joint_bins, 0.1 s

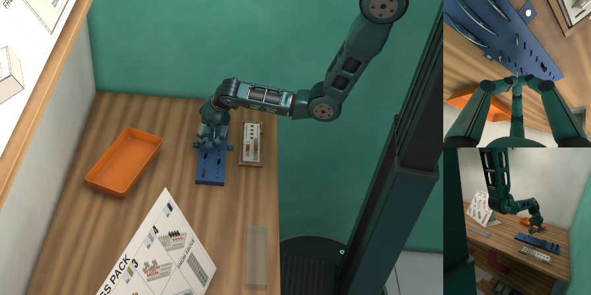R joints 4 6 83 -26 -65 -107, 477 -42 73, 16 20 -97, -41 90 12, 0, tips 0 -7 152, 7 4 152, -5 3 152. Torso joints 845. Base. Camera 266 1198 1292, 9 -71 -70, -98 -19 6

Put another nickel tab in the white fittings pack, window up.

124 116 143 118 113 152 1 128 128 128 127 127 128 128 128 128 128 128 128 128
